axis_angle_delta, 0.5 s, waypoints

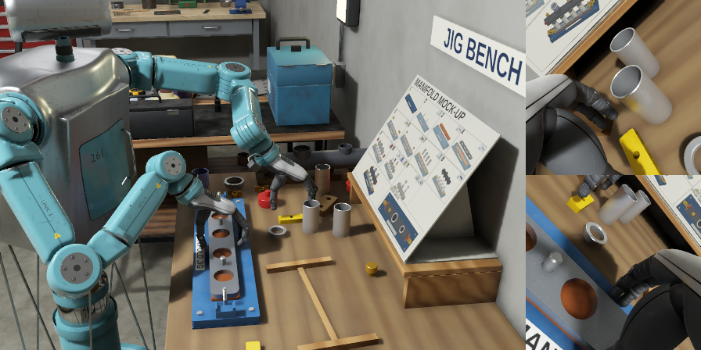R 433 -44 39, 6 -5 -100, 92 38 4, 69, tips 14 4 124, 18 88 125, 3 87 126. L 555 146 51, -1 0 -100, -91 -41 1, 75, tips 15 -2 124, 21 -92 125, 4 -92 125. Base. Camera 809 -1063 713, -24 87 -43, 97 26 -1

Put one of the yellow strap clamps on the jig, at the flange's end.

right position: 1.0 -1.8 5.1; gripper: 6.7; thumb: 0.1 0.2 0.0; index: 0.3 -0.1 0.0; middle: 0.1 0.0 0.0
left position: 0.0 0.1 -0.2; rotation: -0.04 -0.99 0.15 0.3; gripper: 7.5; thumb: 0.0 0.0 0.0; index: 0.0 -0.1 0.0; middle: 0.0 0.0 0.0
base: 0.0 0.0 0.0
